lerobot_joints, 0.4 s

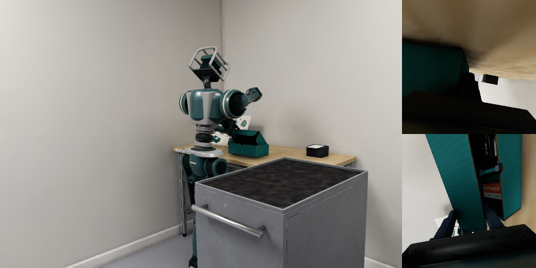R joints 101 -15 -121 113 -138 92 46, 386 90 179, 83 6 -56, -56 -3 -83, 60. L joints 50 29 -62 48 -54 71 -101, 535 124 50, -5 -88 -46, 100 -6 0, 0. Torso joints 496. Base. Camera -1395 -1621 533, 63 76 -14, 76 -64 -3
{"right_j1.pos": 101.1, "right_j2.pos": -14.9, "right_j3.pos": -120.6, "right_j4.pos": 112.8, "right_j5.pos": -137.6, "right_j6.pos": 91.8, "right_j7.pos": 45.8, "right_grip.pos": 54, "left_j1.pos": 49.8, "left_j2.pos": 29.3, "left_j3.pos": -61.8, "left_j4.pos": 48.4, "left_j5.pos": -53.8, "left_j6.pos": 71.3, "left_j7.pos": -101.5, "left_grip.pos": 0, "t1.pos": 495.9, "forward.pos": 0.0, "left.pos": 0.0, "turn_left.pos": 0.0}

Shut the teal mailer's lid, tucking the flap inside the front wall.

{"right_j1.pos": 95.4, "right_j2.pos": -14.6, "right_j3.pos": -121.6, "right_j4.pos": 111.6, "right_j5.pos": -134.7, "right_j6.pos": 86.9, "right_j7.pos": 44.6, "right_grip.pos": 53, "left_j1.pos": 49.7, "left_j2.pos": 29.5, "left_j3.pos": -61.8, "left_j4.pos": 48.7, "left_j5.pos": -53.7, "left_j6.pos": 71.6, "left_j7.pos": -101.4, "left_grip.pos": 0, "t1.pos": 495.3, "forward.pos": 0.1, "left.pos": -0.1, "turn_left.pos": 0.0}
